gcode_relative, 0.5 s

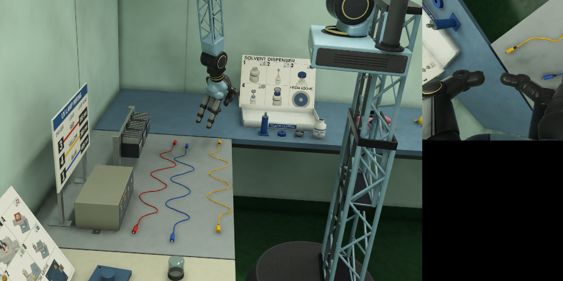R 496 -198 185, -13 -43 -89, 52 74 -43, 26, tips 0 -26 158, 30 125 157, 0 23 160, -30 125 157. Camera 289 1747 898, 12 -91 -41, -99 -15 6

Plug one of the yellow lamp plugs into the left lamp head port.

G91 G1 X1.9 Y-4.9 Z-45.4 A6.1 B-8.4 C-17.9 S25.8
